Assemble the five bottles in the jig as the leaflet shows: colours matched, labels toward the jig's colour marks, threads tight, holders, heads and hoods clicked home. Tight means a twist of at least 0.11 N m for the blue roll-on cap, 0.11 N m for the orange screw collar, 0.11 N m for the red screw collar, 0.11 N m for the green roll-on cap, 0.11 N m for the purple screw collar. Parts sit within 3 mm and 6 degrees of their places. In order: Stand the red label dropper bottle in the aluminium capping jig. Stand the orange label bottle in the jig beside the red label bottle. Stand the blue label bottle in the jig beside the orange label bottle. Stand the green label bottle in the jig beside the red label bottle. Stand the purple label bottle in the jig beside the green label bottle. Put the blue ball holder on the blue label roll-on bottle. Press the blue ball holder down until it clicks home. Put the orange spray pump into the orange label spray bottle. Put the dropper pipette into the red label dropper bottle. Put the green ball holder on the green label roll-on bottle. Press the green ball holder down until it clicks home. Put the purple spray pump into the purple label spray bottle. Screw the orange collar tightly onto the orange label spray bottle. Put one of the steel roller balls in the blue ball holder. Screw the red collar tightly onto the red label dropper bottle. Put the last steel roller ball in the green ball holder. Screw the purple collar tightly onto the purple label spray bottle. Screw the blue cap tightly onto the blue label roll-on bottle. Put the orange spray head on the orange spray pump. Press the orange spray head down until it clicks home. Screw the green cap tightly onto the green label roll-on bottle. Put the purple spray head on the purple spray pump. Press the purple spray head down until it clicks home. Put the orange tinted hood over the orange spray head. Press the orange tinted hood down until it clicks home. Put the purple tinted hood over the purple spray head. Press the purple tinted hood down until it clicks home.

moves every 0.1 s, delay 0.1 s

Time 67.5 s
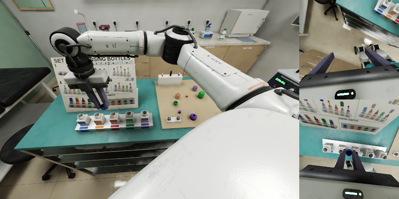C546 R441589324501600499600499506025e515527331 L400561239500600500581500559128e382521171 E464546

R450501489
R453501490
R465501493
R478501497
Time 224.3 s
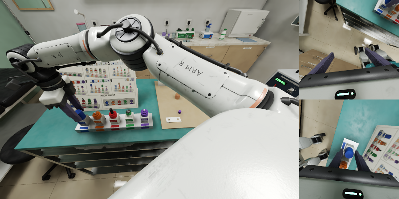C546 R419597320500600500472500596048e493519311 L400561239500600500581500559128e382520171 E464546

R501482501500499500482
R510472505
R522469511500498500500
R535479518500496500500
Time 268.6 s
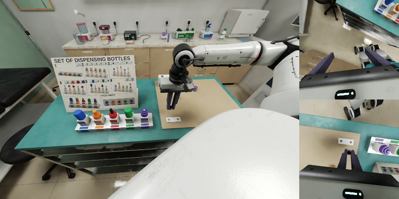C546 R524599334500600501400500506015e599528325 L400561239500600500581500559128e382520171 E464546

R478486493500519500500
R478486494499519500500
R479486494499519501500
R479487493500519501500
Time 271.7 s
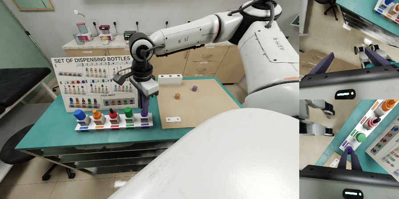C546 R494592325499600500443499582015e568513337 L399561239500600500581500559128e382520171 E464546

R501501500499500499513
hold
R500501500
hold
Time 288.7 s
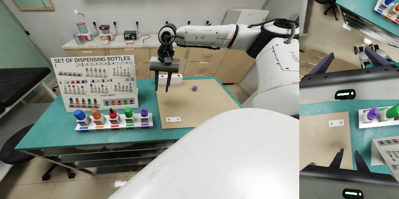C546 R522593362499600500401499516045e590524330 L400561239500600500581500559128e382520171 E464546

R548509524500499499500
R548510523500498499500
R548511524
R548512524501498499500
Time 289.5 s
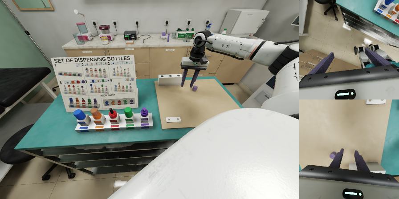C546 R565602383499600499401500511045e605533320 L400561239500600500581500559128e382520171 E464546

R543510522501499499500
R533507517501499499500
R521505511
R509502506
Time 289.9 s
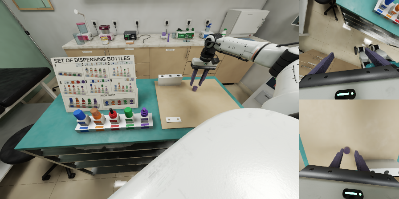C546 R579606390500600499400500510045e605534320 L400561239500600500581500559128e382520171 E464546

hold
R500500500
hold
hold
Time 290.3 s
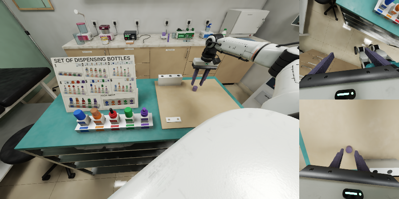C546 R580606391500600500400500510045e605534320 L400561239500600500581500559128e382520171 E464546

R499500500500499500500
hold
hold
hold
R500504499
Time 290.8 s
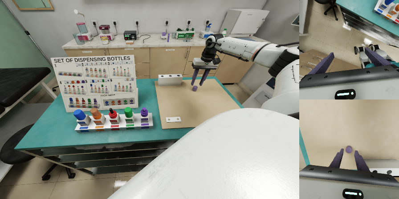C546 R580606391500600500400500509045e605534320 L400561239500600500581500559128e382520171 E464546

R500510498
R501516498
R501519500
R500517500
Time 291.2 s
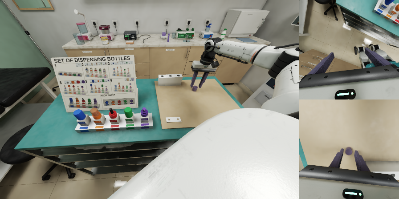C546 R580612390500600500400500509045e605535320 L400561239500600500581500559128e382520171 E464546

R500512500
R500506500e499497501 Le500500501
hold
hold
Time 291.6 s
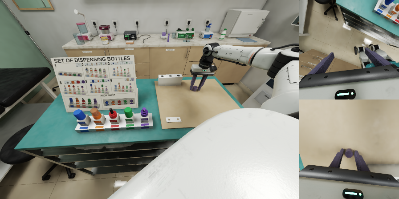C546 R580616390500600500400500509045e605534321 L400561239500600500581500559128e382521171 E464546

R500500500500500500482
hold
hold
hold
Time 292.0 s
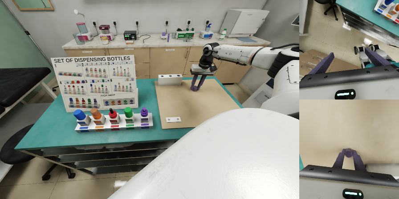C546 R580616390500600500400500509030e605534321 L400561239500600500581500559128e382521171 E464546

hold
hold
R498492498500500500496
R494484495
R481480486
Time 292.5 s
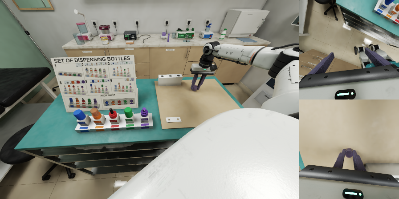C546 R578611389500600500400500509030e606534320 L400561239500600500581500559128e382521171 E464546

R468481476
R461482471
R459484469
R459485468
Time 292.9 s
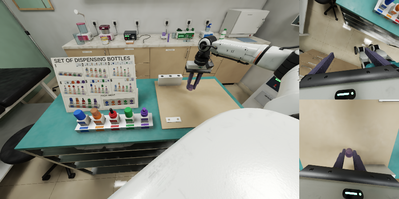C546 R561603376501600501400501509030e608535317 L400561239500600500581500559128e382521171 E464546

R458485468
R457485468
R458486468
R458486468e488489510
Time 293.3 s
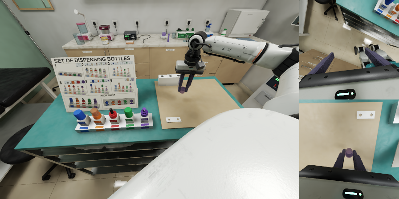C546 R545598363501600501400501509030e606533320 L400561239500600500581500559128e382521171 E464546

R458485469e484485513
R458484469e482486514
R458486468e479486515
R458487468e474484516
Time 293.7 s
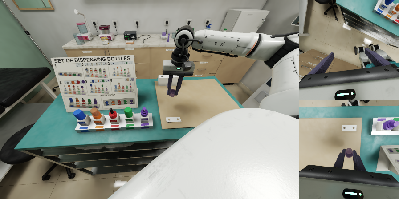C546 R526591349501600501400501509030e597526326 L400561239500600500581500559128e382520171 E464546

R458487469e472480515
R457488469
R457489468
R458490469
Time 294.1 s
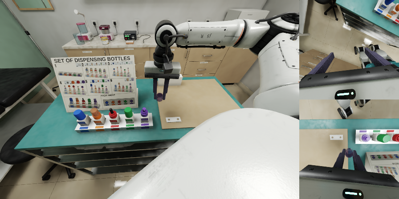C546 R508586335501600501400501509030e582518333 L400561239500600500581500559128e382520171 E464546

R461490471
R471492478
R481495486e482491502
R491498493e492494500
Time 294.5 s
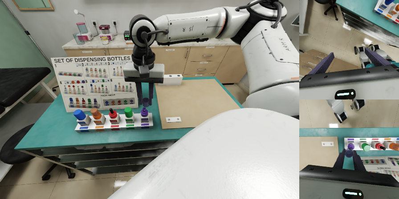C546 R494582325501600500400501509030e568512336 L400561239500600500581500559128e382520171 E464546

hold
hold
hold
hold
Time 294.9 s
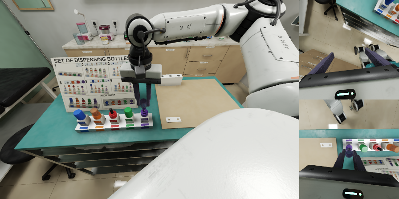C546 R494582325500600500400500509030e568511336 L400561239500600500581500559128e382521171 E464546

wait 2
R500505501
R500511501
R500516500
R500518500500500501500
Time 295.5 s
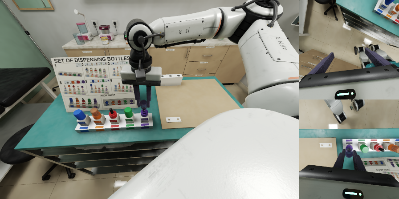C546 R494586325501600500400501509030e567513336 L400561239500600500581500559128e382521171 E464546

R500517500
R501513500
R500510500
R500508500
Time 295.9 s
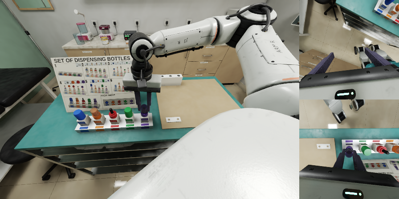C546 R494593325500600500400500509030e568516337 L400561239500600500581500559128e382521171 E464546

R500505500
hold
hold
R500501500
R500500500500500500513
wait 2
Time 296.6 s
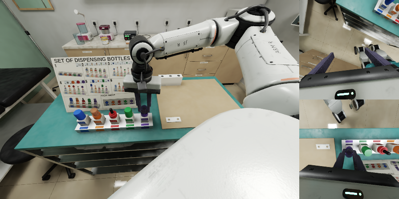C546 R494593325500600500400500509030e568516337 L400561239500600500581500559128e382521171 E464546

hold
hold
hold
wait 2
R500492500
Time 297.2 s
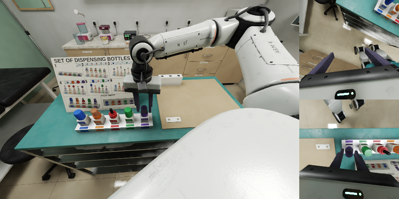C546 R494593325500600500400500509043e568516337 L400561239500600500581500559128e382520171 E464546

R500485500
R500482501
R500484500499500499500
R500491500
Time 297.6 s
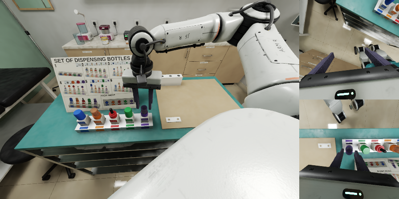C546 R494586325500600499400500509043e568514336 L400561239500600500581500559128e382521171 E464546

R500497500
hold
R500500500500500500469
hold
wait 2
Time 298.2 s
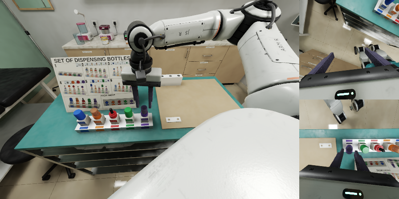C546 R494586325500600499400500509037e568514336 L400561239500600500581500559128e382521171 E464546

hold
hold
hold
R500504500
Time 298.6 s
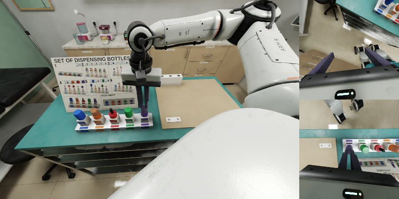C546 R494586325500600499400500509012e568514336 L400561239500600500581500559128e382521171 E464546

R500508500
R500511500e499500500
R500513500
R501517500
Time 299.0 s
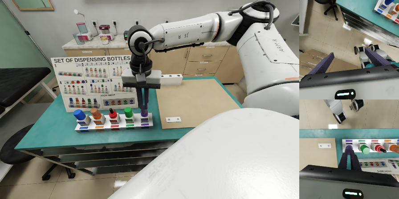C546 R494588325500600500400500509012e567514337 L399561239500600500581500559128e382521172 E464546

R501520500
R501520500
hold
hold
hold
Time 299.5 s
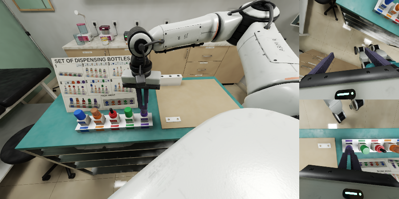C546 R493588326500600500400500509012e567514337 L399561239500600500581500559128e382521172 E464546

R501515500
R501510500
R500505500
R500500500
R500495500
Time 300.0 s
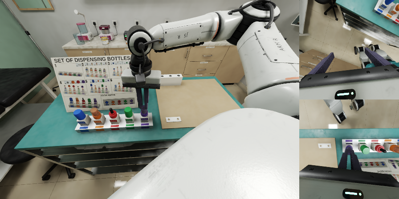C546 R494588325501600499400501509012e567514337 L400561239500600500581500559128e382520171 E464546

R500488500500500501540
R500475500501500500540
R502467498500500500540
R510468488500500500540
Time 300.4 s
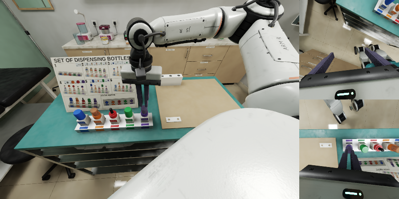C546 R494580325500600500400500509021e568510335 L400560239500600500581500559128e382520171 E464546

R520472479500500500540
R524475476500500500540
R522479478500500500540e517492491
R515485483499500499540e511492493
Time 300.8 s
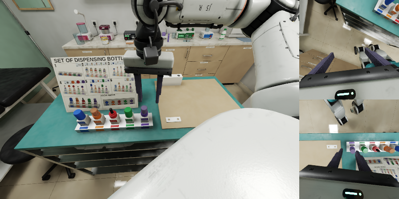C546 R502568316499600500400499509071e576507331 L399561239500600500581500559128e382520171 E464546

R509491489499500499540
R504496495499500499527
hold
R500500500500500500500
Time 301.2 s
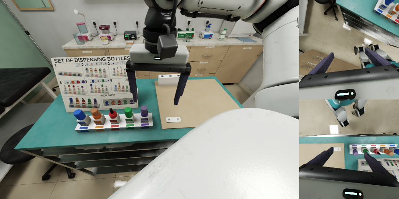C546 R506564312500600500400500509128e578506330 L400561239500600500581500559128e382521171 E464546

hold
hold
hold
hold
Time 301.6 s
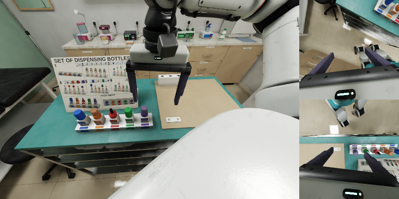C546 R506564312500600500400500509128e578506330 L400561239500600500581500559128e382520171 E464546

hold
hold
hold
hold
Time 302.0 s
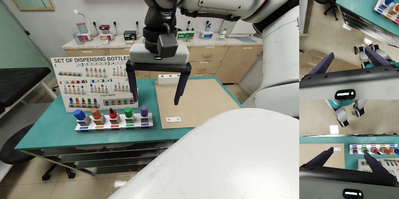C546 R506564312500600500400500509128e578506330 L400561239500600500581500559128e382520171 E464546

hold
hold
hold
hold
